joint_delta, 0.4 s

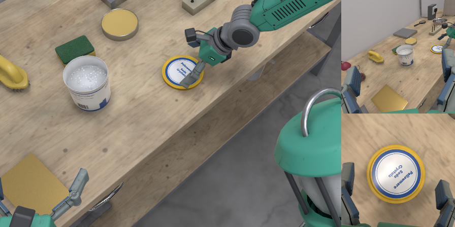R joints 137 23 16 110 -41 -3 173, 580 -234 943, 48 35 -81, 59 -81 0, 116. L joints 161 77 39 139 65 19 49, 451 237 1214, 73 -66 -17, -67 -75 0, 116. Torso joints 287. Camera 140 257 1810, 36 -35 -86, -69 -72 1

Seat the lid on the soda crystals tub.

R457481497481509533492500 L500500500500500500501500
